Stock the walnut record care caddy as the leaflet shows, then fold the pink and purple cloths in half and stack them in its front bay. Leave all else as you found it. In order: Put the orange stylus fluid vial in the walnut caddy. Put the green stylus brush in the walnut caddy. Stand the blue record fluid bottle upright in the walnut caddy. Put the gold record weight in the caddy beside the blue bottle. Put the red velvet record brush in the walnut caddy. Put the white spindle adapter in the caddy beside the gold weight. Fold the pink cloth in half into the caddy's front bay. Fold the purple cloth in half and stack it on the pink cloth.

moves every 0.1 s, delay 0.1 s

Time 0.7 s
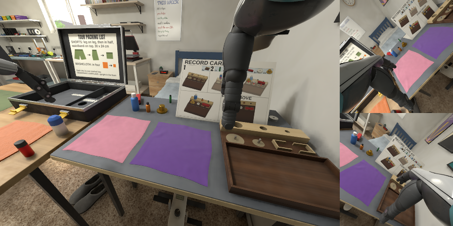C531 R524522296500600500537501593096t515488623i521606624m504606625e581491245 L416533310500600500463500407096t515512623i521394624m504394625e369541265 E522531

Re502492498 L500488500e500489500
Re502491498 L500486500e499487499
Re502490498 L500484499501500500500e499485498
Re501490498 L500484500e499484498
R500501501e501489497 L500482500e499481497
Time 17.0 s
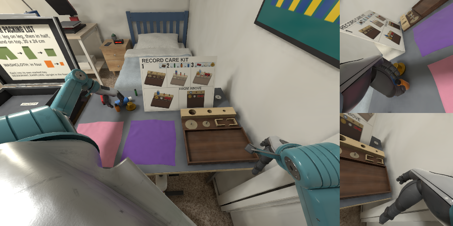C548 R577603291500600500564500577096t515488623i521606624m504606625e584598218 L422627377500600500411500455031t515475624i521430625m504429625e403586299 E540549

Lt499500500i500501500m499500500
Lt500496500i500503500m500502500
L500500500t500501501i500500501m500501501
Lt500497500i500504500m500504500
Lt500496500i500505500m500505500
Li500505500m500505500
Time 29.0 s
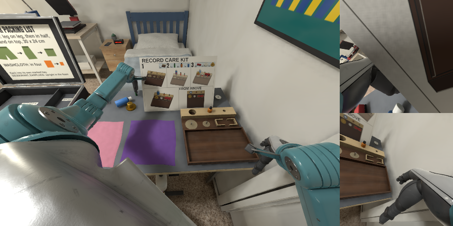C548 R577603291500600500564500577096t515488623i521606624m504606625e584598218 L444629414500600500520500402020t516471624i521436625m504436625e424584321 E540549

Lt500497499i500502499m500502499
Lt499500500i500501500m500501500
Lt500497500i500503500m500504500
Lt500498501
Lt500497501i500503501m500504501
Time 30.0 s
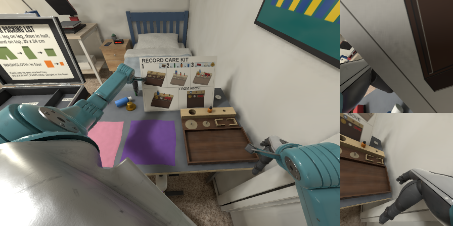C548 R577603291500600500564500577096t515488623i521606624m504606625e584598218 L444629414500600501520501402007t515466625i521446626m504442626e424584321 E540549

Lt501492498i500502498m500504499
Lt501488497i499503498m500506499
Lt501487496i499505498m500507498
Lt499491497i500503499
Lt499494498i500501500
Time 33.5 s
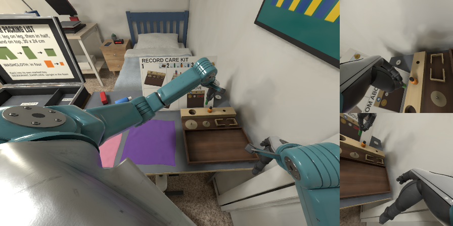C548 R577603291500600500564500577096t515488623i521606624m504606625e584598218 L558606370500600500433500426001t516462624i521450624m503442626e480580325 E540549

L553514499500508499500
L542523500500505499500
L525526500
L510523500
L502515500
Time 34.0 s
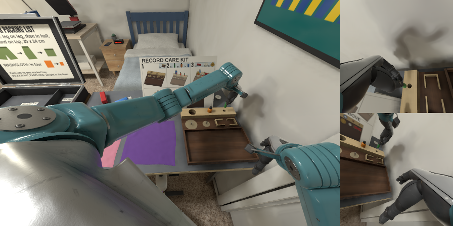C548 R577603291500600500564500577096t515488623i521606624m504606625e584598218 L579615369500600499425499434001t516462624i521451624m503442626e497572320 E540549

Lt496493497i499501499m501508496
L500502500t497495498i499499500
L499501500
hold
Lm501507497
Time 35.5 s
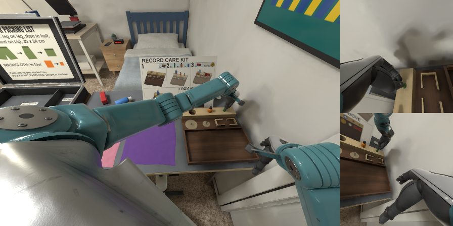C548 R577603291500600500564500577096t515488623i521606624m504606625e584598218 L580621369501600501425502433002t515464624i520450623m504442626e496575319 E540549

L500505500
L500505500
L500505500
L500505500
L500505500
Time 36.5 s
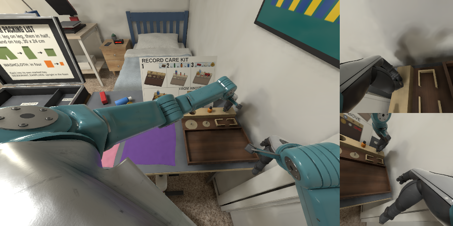C548 R577603291500600500564500577096t515488623i521606624m504606625e584598218 L579626369501600501425502433002t515464624i520451624m504442626e497575318 E540549

Lt499497499m500504498
Lt499500500m500501500
Lt500501500i500499500m500499500
Lt500501500i500498500m500498500
Lt500502499i500496500m500498499
Lt500503500m500497500
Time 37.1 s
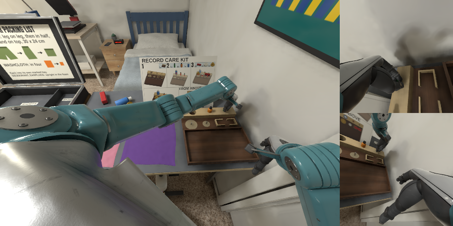C548 R577603291500600500564500577096t515488623i521606624m504606625e584598218 L579626369501600501425502433005t515466624i520450623m504441626e497575318 E540549

Lt500507500i500489501m500494500
Lt500505501i500488502m500495500
Lt500503500
Li501495501
hold
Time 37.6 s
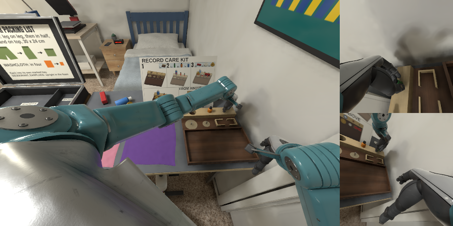C548 R577603291500600500564500577096t515488623i521606624m504606625e584598218 L579626369501600501425502433021t515472624i520437625m504434626e497575318 E540549

hold
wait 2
L500489500500497500500t500505500i500494500m500495500
L499478500500494501500t500511500i500489500m500489500
L493471500500493501500t500515500i500485500m500485500
L483473500500491501500
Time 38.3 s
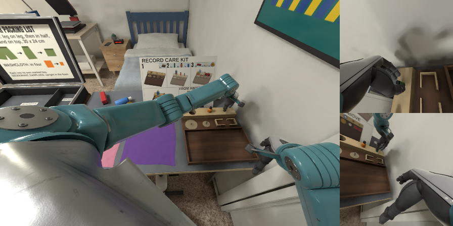C548 R577603291500600500564500577096t515488623i521606624m504606625e584598218 L579621369501600501428501430032t515476624i521430626m504429626e497575319 E540549

L465484501500489502500
L451495501500487502500e461523509
L441502501500486503500
L437504500500486503500
L435504500499485503500
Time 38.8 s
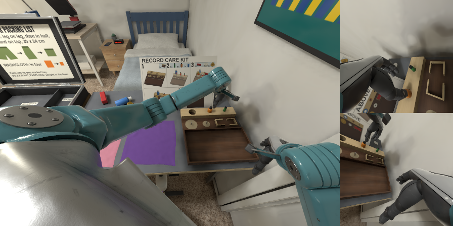C548 R577603291500600500564500577096t515488623i521606624m504606625e584598218 L556614369498600502446500416054t515487624i521419625m504418626e476586323 E540549

L435504501499484503500
L435504501499485503500
L435504501499485503500
L435504501500485503500
L435504501500484504500
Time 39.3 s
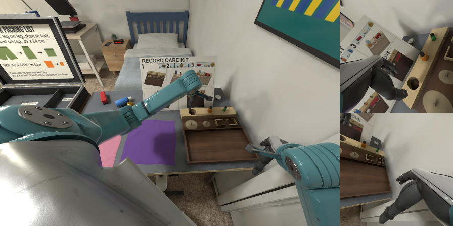C548 R577603291500600500564500577096t515488623i521606624m504606625e584598218 L525615370494600500469498405054t515487624i521419625m504418626e456592321 E540549

L435504501499484504500e455499494
L435503501499485503500
L435503501499485503500
L436504501500484503500
L436504502500484503500
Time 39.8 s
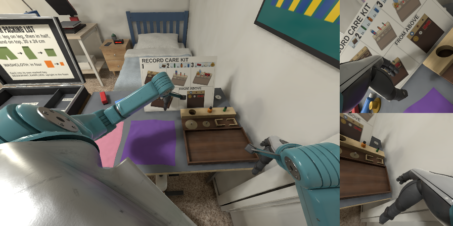C548 R577603291500600500564500577096t515488623i521606624m504606625e584598218 L488617370490599497499497400054t515487624i521419625m504418626e428592315 E540549

L436503501500485503500
L436503501500485503500
L436503501499485503500
L436503502499485503500
L436503505500485503500
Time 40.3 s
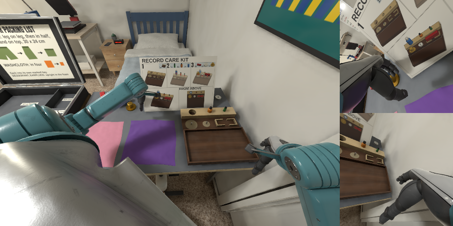C548 R577603291500600500564500577096t515488623i521606624m504606625e584598218 L457619370487599494525497403054t515487624i521419625m504418626e412588307 E540549

L441503515500485503500
L450503527500485503500e494491504
L466504540500486503500
L481503547500487503500
L492502541501490503500
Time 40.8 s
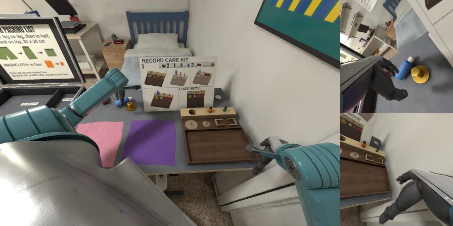C548 R577603291500600500564500577096t515488623i521606624m504606625e584598218 L429620381485598490550498413054t515487624i521419625m504418626e406584306 E540549

L498501529501494502500
L500500515501497501500
hold
hold
hold
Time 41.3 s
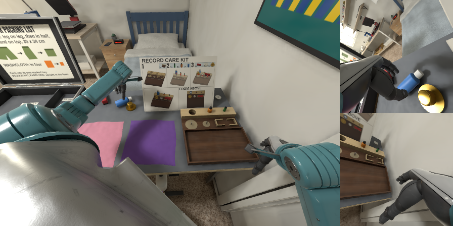C548 R577603291500600500564500577096t515488623i521606624m504606625e584598218 L427621393484598488559500419054t515487624i521419625m504418626e413582315 E540549

L499506500500501500500
L498513499500502500500
L498516499500502500500
L499516500
L500515500
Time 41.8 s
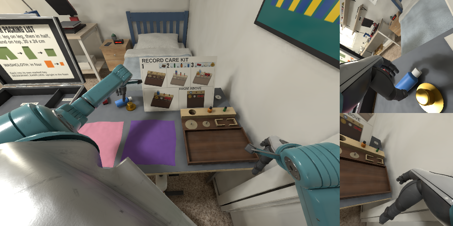C548 R577603291500600500564500577096t515488623i521606624m504606625e584598218 L426625393484598489557500418054t515487624i521419625m504418626e413583314 E540549

L500515500
L500514500
L500513500
hold
L500503500
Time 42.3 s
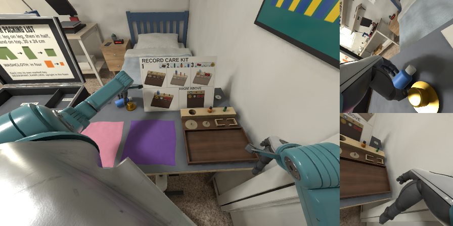C548 R577603291500600500564500577096t515488623i521606624m504606625e584598218 L426633393484598489557500418054t515487624i521419625m504418626e414586313 E540549

hold
Lt500494500i500505500m500506499
hold
Li500505500m500505500
Lt500496500i500505500m500504500
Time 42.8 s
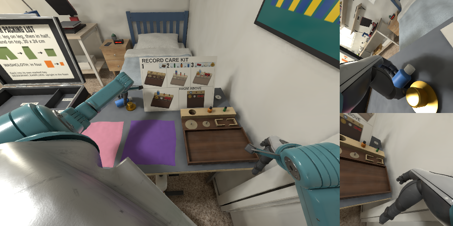C548 R577603291500600500564500577096t515488623i521606624m504606625e584598218 L426633393484598489557500418044t515483624i521423626m504423625e414586313 E540549

Lt500497500i500505500m500504500
Lt500497500i500505500m500505500
Lt500496500i500503500m500505500
Lt500501500i500501500m500499500
Lt500495499i500504499m500500499
Lt501489498i499508498m500503499
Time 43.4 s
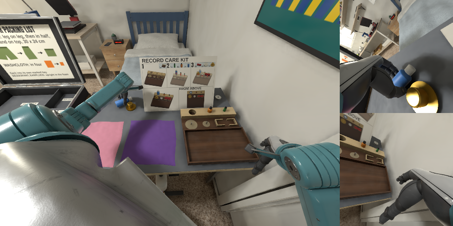C548 R577603291500600500564500577096t515488623i521606624m504606625e584598218 L426633393484598489557500418038t515481624i521428626m504428625e414586313 E540549

Lt501485497i499510498m500505499
Lm500504499
Lt501486497i500510498m500505499
hold
hold
L500491500
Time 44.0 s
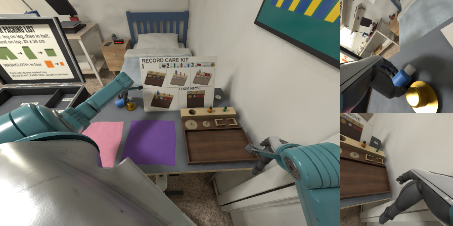C548 R577603291500600500564500577096t515488623i521606624m504606625e584598218 L426633393484598489557500418035t515479624i521429625m504429625e414586313 E540549

L500482500
L500473500
L500470500
L500473500e494488506
L500480500
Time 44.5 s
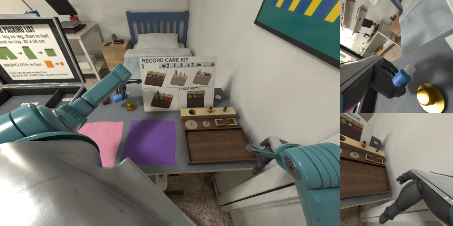C548 R577603291500600500564500577096t515488623i521606624m504606625e584598218 L426621393484598489557500418035t515479624i521429625m504429625e412582314 E540549

L500489500
hold
hold
hold
L508499494501501496500
L518498487502502492500
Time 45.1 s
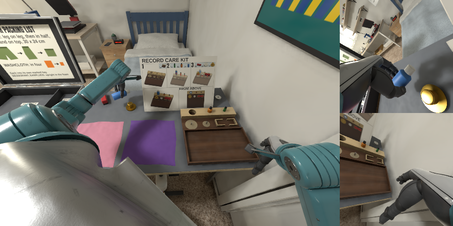C548 R577603291500600500564500577096t515488623i521606624m504606625e584598218 L426618393484598489557500418035t515479624i521429625m504429625e411581315 E540549

L529497479504504487500
L538496473505505483500
L544496468506506480500
L547496466506507479500
L548496466506507479500e505524469
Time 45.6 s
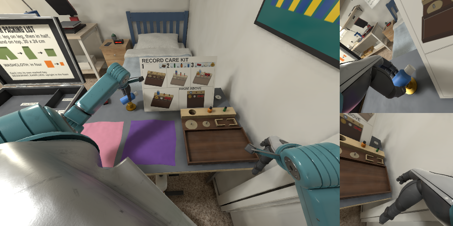C548 R577603291500600500564500577096t515488623i521606624m504606625e584598218 L446617380512599498548493413035t515479624i521429625m504429625e411592301 E540549

L548496466506507478500e507522468
L549497466506507478500e510522465
L549497466506507478500e513522463
L549497466506507478500e514520461
L548497467506507478500e515518459
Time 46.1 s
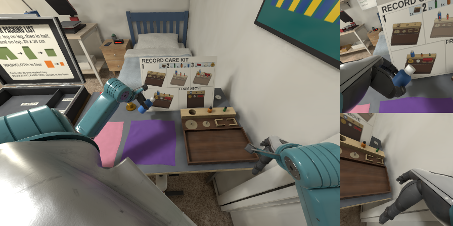C548 R577603291500600500564500577096t515488623i521606624m504606625e584598218 L473614362550587506532488406035t515479624i521429625m504429625e417603283 E540549

L549497467506507478500e517515457
L549498466507507478500e518512456
L549498466507507478500e516508457
L549498467506507478500e505501467
L549498468506507477500e495496478
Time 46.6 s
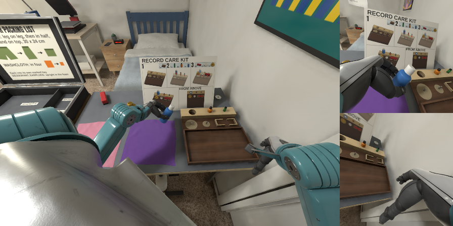C548 R577603291500600500564500577096t515488623i521606624m504606625e584598218 L498612347577563507517490402035t515479624i521429625m504429625e424608265 E540549

L549500467506507477500e494496486
L549502467506507478500e499499491
L548506469506506480500e509502492
L541516473505505485500
L532524478503503491500
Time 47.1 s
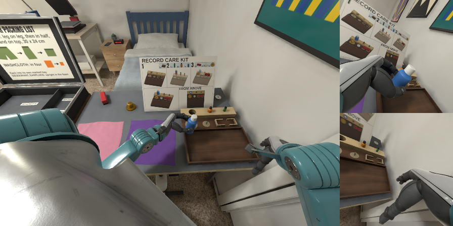C548 R577603291500600500564500577096t515488623i521606624m504606625e584598218 L525611329596528502503497400035t515479624i521429625m504429625e425608256 E540549

L519526487
L508522495500501499500
L502513499
L500505500
hold
